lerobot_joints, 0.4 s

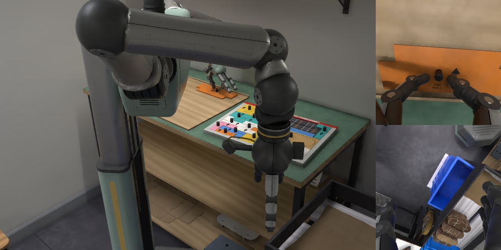R joints 3 126 -5 114 -72 32 27, 382 -499 339, 0 0 -100, 0 100 0, 126, tips 0 -75 145, 23 74 147, 0 74 147, -23 74 147. L joints 90 110 -118 77 -62 6 22, 160 748 42, 0 0 -100, -81 59 0, 24, tips 0 22 145, 23 -102 129, 0 -20 147, -23 -103 129. Torso joints 797. Base. Camera 342 -1166 873, -16 86 -48, 99 15 -5
{"right_j1.pos": 2.6, "right_j2.pos": 126.3, "right_j3.pos": -5.2, "right_j4.pos": 114.0, "right_j5.pos": -71.8, "right_j6.pos": 32.0, "right_j7.pos": 26.7, "right_grip.pos": 100, "right_thumb_x.pos": 0.0, "right_thumb_y.pos": -75.3, "right_thumb_z.pos": 145.1, "right_index_x.pos": 23.0, "right_index_y.pos": 73.7, "right_index_z.pos": 146.7, "right_middle_x.pos": 0.0, "right_middle_y.pos": 73.7, "right_middle_z.pos": 146.7, "right_ring_x.pos": -23.0, "right_ring_y.pos": 73.7, "right_ring_z.pos": 146.7, "left_j1.pos": 89.5, "left_j2.pos": 110.4, "left_j3.pos": -117.6, "left_j4.pos": 77.3, "left_j5.pos": -62.4, "left_j6.pos": 6.1, "left_j7.pos": 22.0, "left_grip.pos": 19, "left_thumb_x.pos": 0.0, "left_thumb_y.pos": 21.8, "left_thumb_z.pos": 144.8, "left_index_x.pos": 23.0, "left_index_y.pos": -102.5, "left_index_z.pos": 129.0, "left_middle_x.pos": 0.0, "left_middle_y.pos": -20.3, "left_middle_z.pos": 146.5, "left_ring_x.pos": -23.0, "left_ring_y.pos": -102.6, "left_ring_z.pos": 129.1, "t1.pos": 797.1, "forward.pos": 0.0, "left.pos": 0.0, "turn_left.pos": 0.0}

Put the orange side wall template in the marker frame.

{"right_j1.pos": 2.7, "right_j2.pos": 126.3, "right_j3.pos": -5.2, "right_j4.pos": 114.0, "right_j5.pos": -71.8, "right_j6.pos": 32.0, "right_j7.pos": 26.7, "right_grip.pos": 100, "right_thumb_x.pos": 0.0, "right_thumb_y.pos": -75.3, "right_thumb_z.pos": 145.1, "right_index_x.pos": 23.0, "right_index_y.pos": 73.6, "right_index_z.pos": 146.8, "right_middle_x.pos": 0.0, "right_middle_y.pos": 73.6, "right_middle_z.pos": 146.8, "right_ring_x.pos": -23.0, "right_ring_y.pos": 73.6, "right_ring_z.pos": 146.8, "left_j1.pos": 89.7, "left_j2.pos": 109.9, "left_j3.pos": -119.3, "left_j4.pos": 76.9, "left_j5.pos": -60.8, "left_j6.pos": 6.5, "left_j7.pos": 22.3, "left_grip.pos": 20, "left_thumb_x.pos": 0.0, "left_thumb_y.pos": 21.7, "left_thumb_z.pos": 144.8, "left_index_x.pos": 23.0, "left_index_y.pos": -101.9, "left_index_z.pos": 129.8, "left_middle_x.pos": 0.0, "left_middle_y.pos": -20.4, "left_middle_z.pos": 146.2, "left_ring_x.pos": -23.0, "left_ring_y.pos": -102.3, "left_ring_z.pos": 129.4, "t1.pos": 797.1, "forward.pos": -0.1, "left.pos": 0.0, "turn_left.pos": 0.0}
